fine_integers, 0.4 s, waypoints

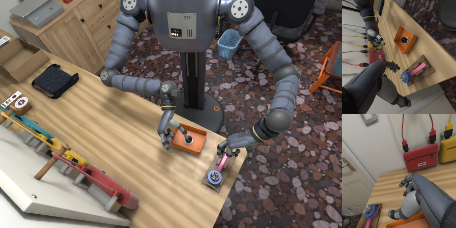R 570 61 139, 49 65 -58, 80 -60 0, 49, tips 15 3 124, 15 90 125, 6 43 74, -10 40 66, -21 39 60. L 584 286 126, 52 2 -85, 14 98 11, 88, tips 15 5 124, 24 -98 125, 6 -99 125, -10 -41 65, -22 -39 59. Base. Camera 866 192 871, -49 -22 -84, -23 97 -12
56963,6075,13947,-22162,-11030,-11501,4922,1531,262,12415,1514,9038,12516,609,4330,7418,-998,4012,6597,-2130,3885,5961,58358,28629,12565,2275,25863,877,8825,1528,482,12439,2378,-9829,12548,646,-9856,12538,-958,-4072,6516,-2164,-3946,5926,0,0,0

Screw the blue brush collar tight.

56956,6076,13953,-22169,-11025,-11506,4921,1539,211,12413,1523,9014,12506,633,4342,7421,-1004,4008,6582,-2099,3934,5932,55176,31672,14793,2243,23033,1316,8864,1536,511,12396,2383,-9821,12574,651,-9841,12540,-961,-4002,6622,-2082,-3870,5983,-12,1,-1
